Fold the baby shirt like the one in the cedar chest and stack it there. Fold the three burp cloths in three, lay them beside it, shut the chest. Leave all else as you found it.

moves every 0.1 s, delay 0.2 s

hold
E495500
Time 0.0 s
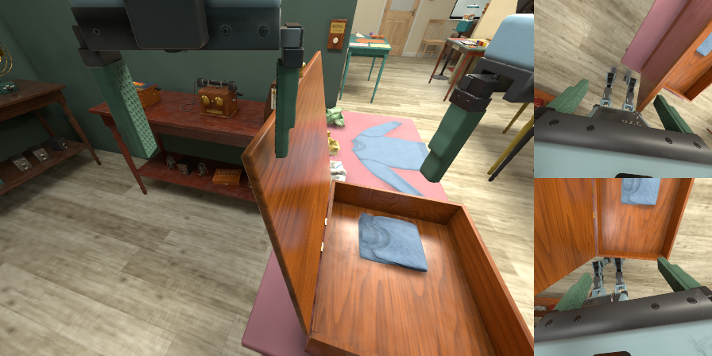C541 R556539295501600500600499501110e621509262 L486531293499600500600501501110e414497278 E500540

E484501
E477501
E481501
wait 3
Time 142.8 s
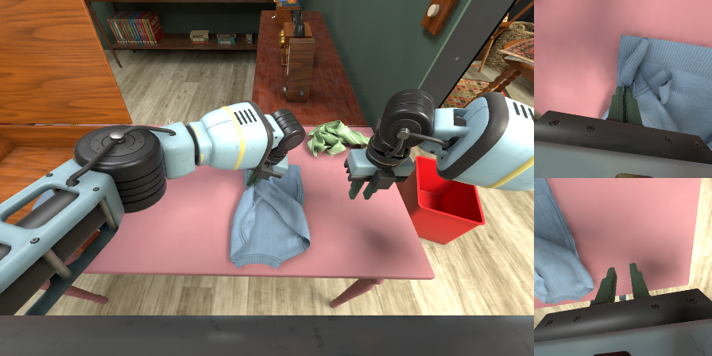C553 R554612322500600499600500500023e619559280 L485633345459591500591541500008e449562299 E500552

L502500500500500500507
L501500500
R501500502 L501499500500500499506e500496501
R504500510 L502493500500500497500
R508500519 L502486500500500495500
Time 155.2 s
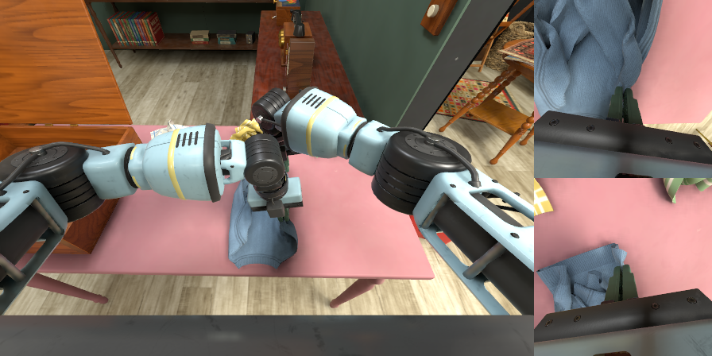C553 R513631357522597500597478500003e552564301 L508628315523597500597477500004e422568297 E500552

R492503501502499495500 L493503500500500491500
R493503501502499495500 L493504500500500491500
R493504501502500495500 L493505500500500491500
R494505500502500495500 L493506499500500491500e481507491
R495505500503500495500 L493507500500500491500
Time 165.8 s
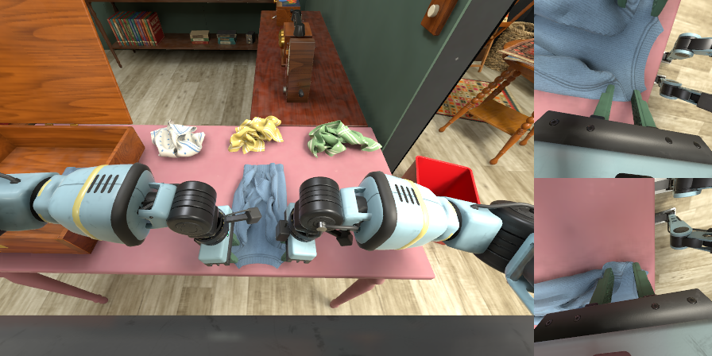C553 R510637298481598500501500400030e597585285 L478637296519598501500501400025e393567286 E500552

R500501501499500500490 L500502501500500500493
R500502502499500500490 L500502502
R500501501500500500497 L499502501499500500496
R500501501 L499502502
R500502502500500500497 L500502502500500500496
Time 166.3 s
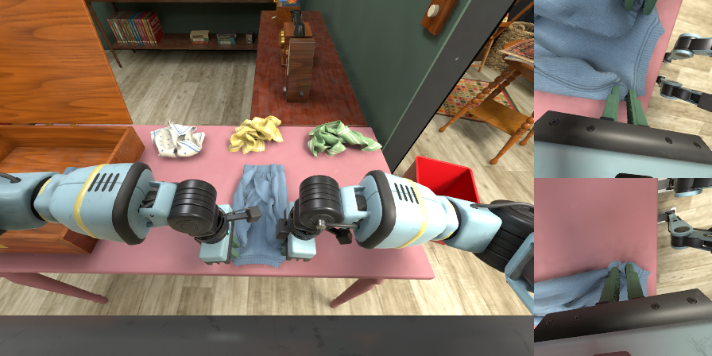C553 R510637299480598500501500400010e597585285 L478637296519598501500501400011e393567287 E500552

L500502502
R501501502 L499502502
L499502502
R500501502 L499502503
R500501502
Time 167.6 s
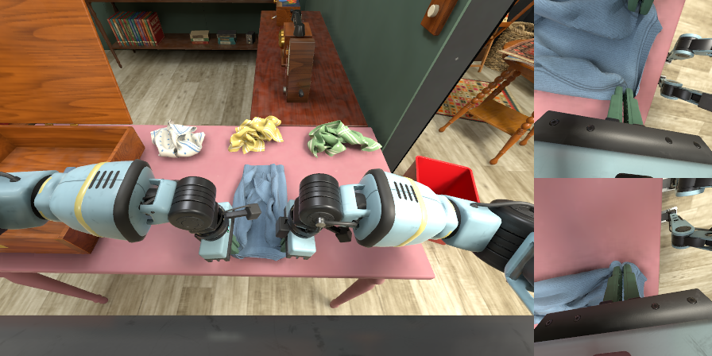C553 R510636300480598500501500400005e597584285 L478636297519598500500500400005e393567287 E500552

R501485505498500500500 L500485505498500500500
R501485506 L500484507
R501486506498500499500 L500485508499500500500
R501485507 L499486509498500501500e502488504
R501486509498499500500 L500486509
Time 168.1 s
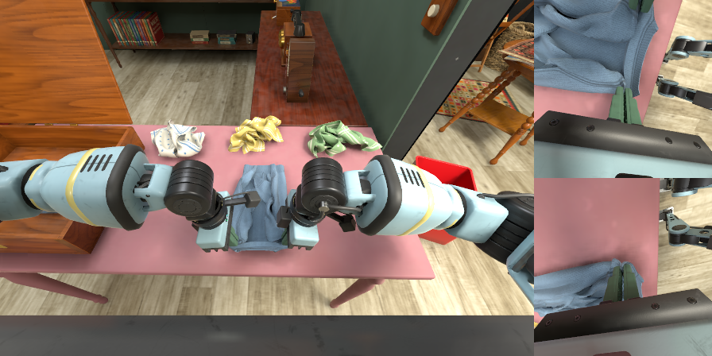C553 R511629302480598497501497400005e597581287 L478629300520598498500498400002e393563287 E500552

R500486511 L500485511498500500500
R500487512498500500500 L500485513498500500500
R500487514498500500500 L500486515498500500500
R500487515497500500500 L500487516498501500500
R500488516 L500490517497501500500
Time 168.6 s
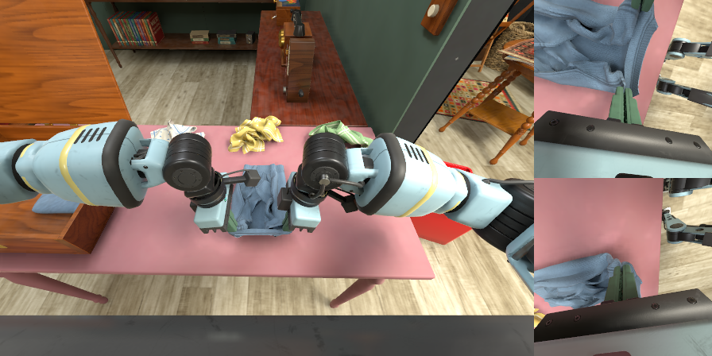C553 R511621308481598494501494400003e595576290 L478621306519598494500494400002e394557289 E500552

R500490517498500500500 L500492518497500500500
R500493518497499500500 L501494518498500500500
R500495518497499500500 L500495519498500500500
R500496519497500500500 L500496520498500500500
R500497520498500500500 L500497520498500500500
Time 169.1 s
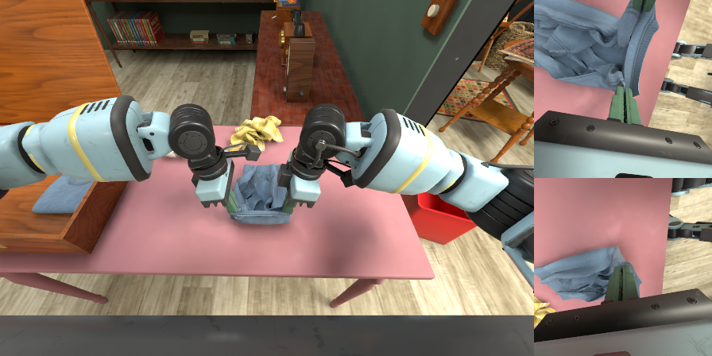C553 R511616316481597489502489401003e592573293 L478616315519598490499490401002e397556291 E500552

R500498520497500500500 L500498521497500501500
R501498520497500500500 L500499521497500500500e513495507
R500499519497500500500 L500499521498500500500e512497506
R500501519498500500500 L500500520498500500500e512500505
R500504519498499500500 L500503519498501500500
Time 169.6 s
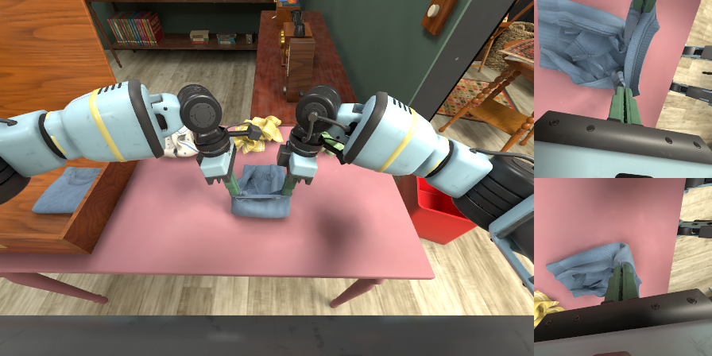C553 R511614327480597483502483401003e587571296 L478614326519597484499484401002e403555294 E500552

R500506519498500500500 L500506519498501500500
R500508518498500500500 L500508518498500500500
R500509517498500500500 L500509518498500500500
R500510516498500500500 L501510517498500500500
R500511515498500500500 L501511516498500501500
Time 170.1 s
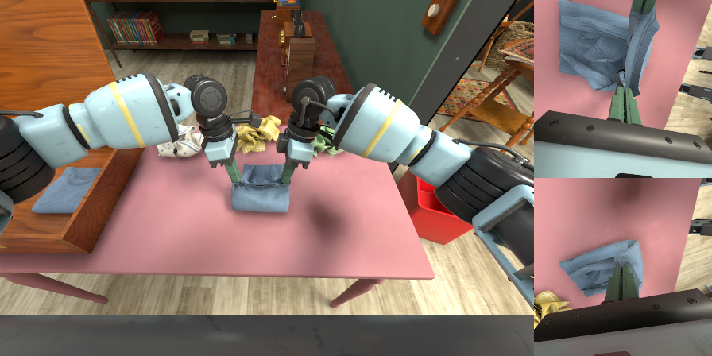C553 R511617337480596478503478402003e578569298 L478617337519596480498480402002e412557297 E500552

R500511514498499500500 L500511515498500501500
R500511513498499500500 L500511514498500500500
R500511512498500499500 L500512513498500500500
R500512512498500499500 L500512511497501500500
R500512511498500500500 L500512510497501500500
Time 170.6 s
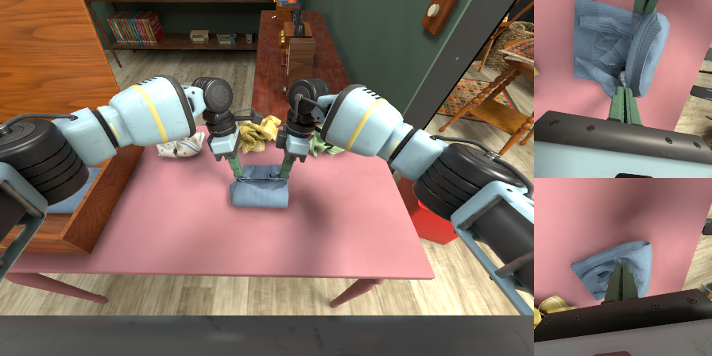C553 R511623345481595474503474403003e569569300 L478623346519595475498475403002e422560299 E500552

R500513510498500500500 L500513510498500500500
R500513508498500500500 L500514509498500501500
R500512507498500500500 L500512508498500501500
R500507505 L500508505
L500503502500500500500
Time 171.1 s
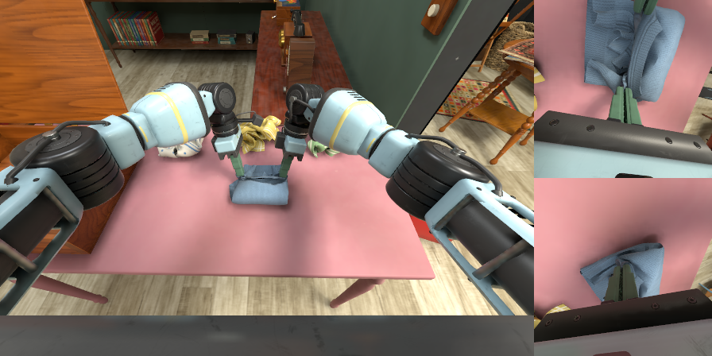C553 R511629350481593470503470405003e560569300 L478629350519594471497471404002e432563300 E500552

hold
R501500500
hold
hold
hold
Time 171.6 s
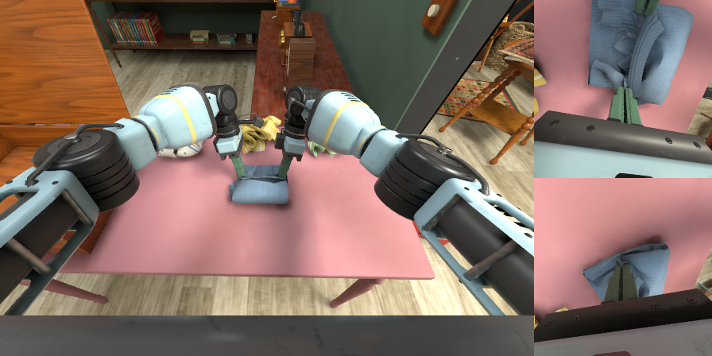C553 R511630351481593469503469405003e556568300 L478631352519594470497470405002e436564300 E500552

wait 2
R500501501501500500516 L500500501501500500516
R500501502502500500500 L500500502502500500500
R500500503503500500500 L500500503503500500500
R500500503503500500500 L500500503503500500500
R500500502503500500500 L500501502503500500500
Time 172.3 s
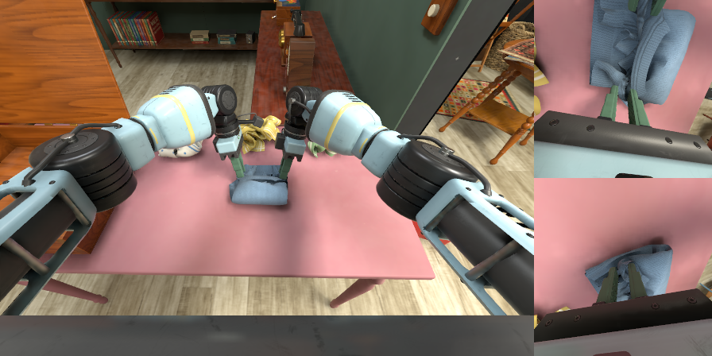C553 R511631352481594472503472404019e557568300 L478631353519594473497473404018e435564300 E500552

R500500502503500500503 L500501503503499500504
R500501503504501500500 L500501503504499500500
R499501503504501500500 L501500503505500500500
R499501503505500500500 L501500503505500500500
R499500505505500500500 L501500505505499500500
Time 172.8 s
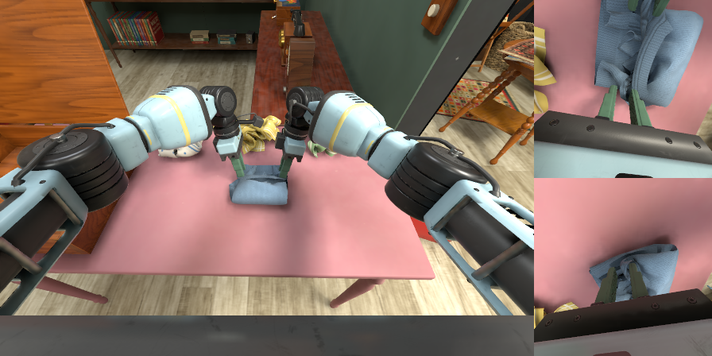C553 R511631353481596478502478402022e561569300 L478631354519596479498479402022e431564300 E500552

R500501506505501500500 L501501506505499500500e494496499
R499501507506501500500 L500501506506500500500e493495500
R499501506506501500500 L500501507506500500500
R499501507506501500500 L501501508506499500500
R500501508506500500500 L501501508506499500500
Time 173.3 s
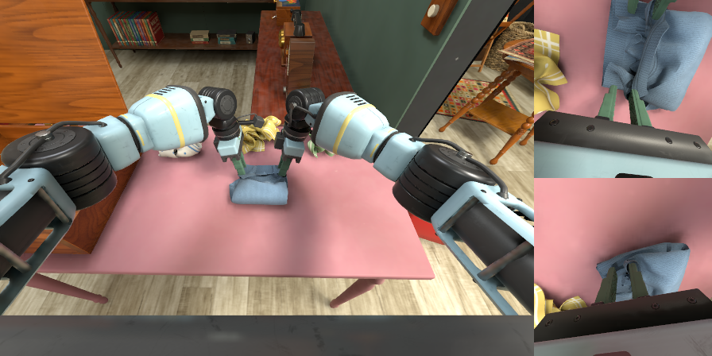C553 R510632356480597488502488401022e564570300 L478632357519598488499488401022e428563300 E500552

R500501509506500500500 L500500509506500500500
R500501510505501500500 L500500509505500500500
R501499509504501500514 L499499509504499499514
R503491507503500500500 L497492507503499499500
R505483505 L495483506
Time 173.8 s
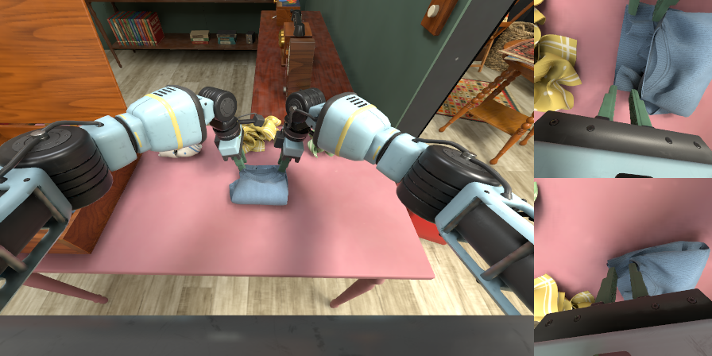C553 R510632361480598498500498400022e565570300 L479632361519598499500499400022e426562300 E500552

R507479503 L493479504
R509481503 L492481501500500501500
R512483502500500498500 L489483499500500502500
R515485500500500497500 L486485497500500503500
R518486498500500497500 L483487495499500503500
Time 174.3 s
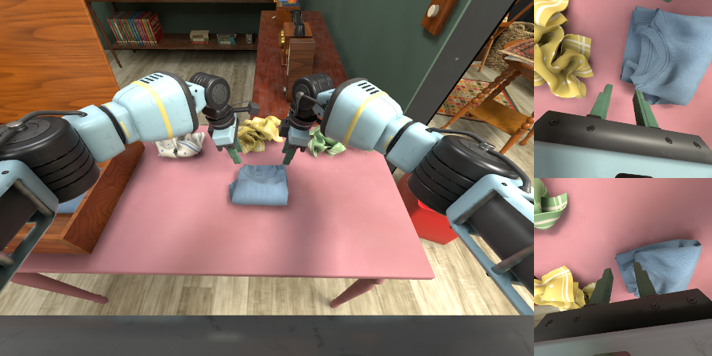C553 R514623363481598500501500400036e569566301 L475623363519598501500501400036e423559300 E500552

R520487495500500497500 L480487494499500503500e482488497
R523489492500500497500 L477488492500501503500
R525490490500500497500 L475490491500501503500
R526492489499500497500 L474492490500500502500
R526494488499500498500 L473494490500500502500
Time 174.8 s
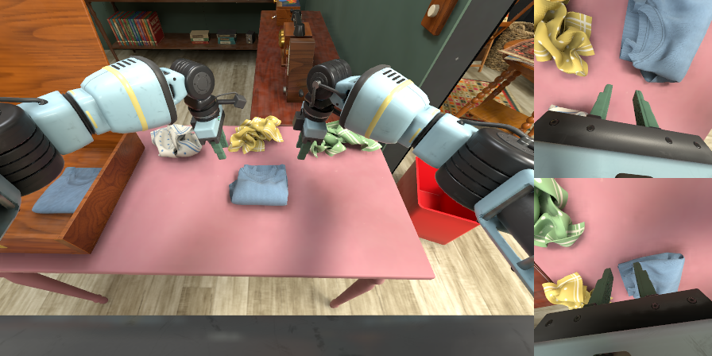C553 R526616360487599500500500400036e581562300 L463616359513599501500501400036e411552298 E500552

R526496487500500498500 L473496489500500503500
R524498488500500498500 L475498490
R515499492 L485499493
L495500498499500501500
L500500500
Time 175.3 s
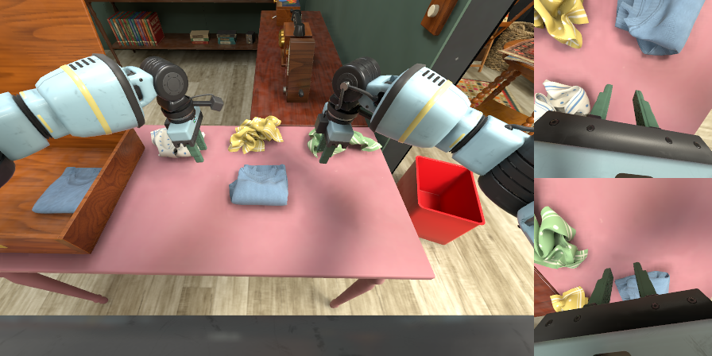C553 R538614355490600500500500400036e592562296 L451614355509600501500501400036e400551294 E500552

hold
R499500501500500500517 L502500500500500500516
R492501502499500500500 L509501502499500499500
R485502504498500502500 L516502504498500498500e514500506
R480504506497500503500 L521504505497500497500e518501507
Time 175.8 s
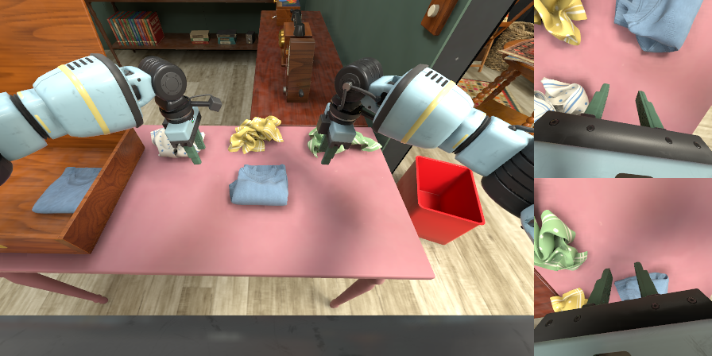C553 R538614355490600500500500400046e593562296 L451613354509600500500500400052e400551293 E500552

R479505506497500503500 L523505506497500497500e520503507
R478506506497499503500 L524507505497500497500
R478507506497500504500 L523507505497500496500
R478508506497500504500 L524507505497500496500
R479510505497500503500 L523509504497500497500
